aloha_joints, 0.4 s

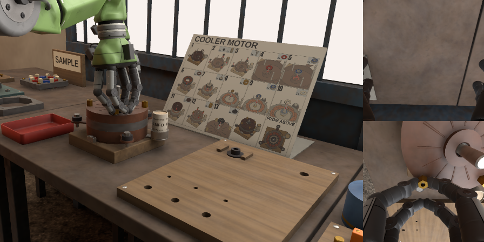R joints -39 -33 84 52 40 -135 67, 382 -4 101, 6 -16 -98, 94 34 0, 7, tips 18 -12 146, 18 11 146, -18 5 145, -18 -5 145. L joints 20 -1 64 44 129 136 37, 522 357 125, 0 0 -100, -31 95 0, 126, tips 19 86 139, 18 -86 139, -18 -86 139, -18 86 139. Torso joints 725. Base. Camera 81 -681 307, 54 79 -30, 83 -55 6
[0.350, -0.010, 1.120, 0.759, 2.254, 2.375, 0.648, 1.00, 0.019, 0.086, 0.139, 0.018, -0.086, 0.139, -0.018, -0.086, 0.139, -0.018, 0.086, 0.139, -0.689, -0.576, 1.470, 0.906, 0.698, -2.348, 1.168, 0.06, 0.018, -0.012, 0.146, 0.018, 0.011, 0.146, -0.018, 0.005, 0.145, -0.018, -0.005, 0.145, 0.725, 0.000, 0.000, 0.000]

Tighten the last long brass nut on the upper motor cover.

[0.350, 0.002, 1.075, 0.802, 2.242, 2.392, 0.635, 1.00, 0.019, 0.087, 0.139, 0.018, -0.087, 0.139, -0.018, -0.085, 0.140, -0.018, 0.087, 0.139, -0.641, -0.512, 1.505, 0.768, 0.914, -2.486, 2.197, 0.00, 0.018, 0.001, 0.140, 0.018, -0.009, 0.137, -0.018, -0.011, 0.137, -0.018, 0.011, 0.137, 0.728, 0.000, 0.000, 0.000]
